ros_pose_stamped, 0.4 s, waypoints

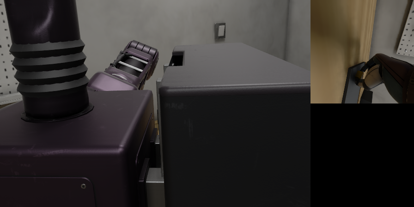R 162 -633 20, -42 -65 -64, 84 -54 0, 7, tips 13 24 104, 13 51 105, 5 37 59, -8 34 53, -17 33 48. Base. Camera -78 252 481, 11 -95 -28, -99 -10 -5
pose: {position: {x: 0.1619, y: -0.6330, z: 0.0198}, orientation: {x: 0.794, y: 0.435, z: -0.372, w: 0.203}}
gripper: {position: 0.0069}
thumb: {thumb_x: 0.0127, thumb_y: 0.0242, thumb_z: 0.1040}
index: {index_x: 0.0133, index_y: 0.0506, index_z: 0.1054}
middle: {middle_x: 0.0053, middle_y: 0.0368, middle_z: 0.0588}
ring: {ring_x: -0.0080, ring_y: 0.0335, ring_z: 0.0525}
little: {little_x: -0.0174, little_y: 0.0326, little_z: 0.0478}
base: {forward: 0.0000, left: 0.0000, turn_left: 0.000}

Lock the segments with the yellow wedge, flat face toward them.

pose: {position: {x: 0.1616, y: -0.6326, z: 0.0311}, orientation: {x: 0.794, y: 0.435, z: -0.372, w: 0.203}}
gripper: {position: 0.0000}
thumb: {thumb_x: 0.0136, thumb_y: 0.0359, thumb_z: 0.1005}
index: {index_x: 0.0150, index_y: 0.0393, index_z: 0.1015}
middle: {middle_x: 0.0053, middle_y: 0.0368, middle_z: 0.0553}
ring: {ring_x: -0.0079, ring_y: 0.0334, ring_z: 0.0490}
little: {little_x: -0.0172, little_y: 0.0327, little_z: 0.0443}
base: {forward: -0.0001, left: -0.0001, turn_left: 0.000}
